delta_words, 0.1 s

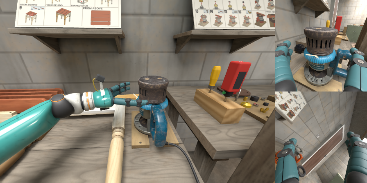R 601 -125 93, 45 -41 79, 32 -76 -57, 126, tips 0 -75 146, 12 74 147, -12 74 147. L -10 160 353, 91 0 40, 40 0 -91, 126, tips 0 83 140, 12 -83 142, -12 -83 142. Base. Head 17 24. Camera 1032, 0 40 92, 100 0 0

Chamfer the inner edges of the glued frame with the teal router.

R right 0t500500500i500500500m500500500 L right 31 down 1 away 14 tipaway 0t500500501i500500500m500500500 B500500500
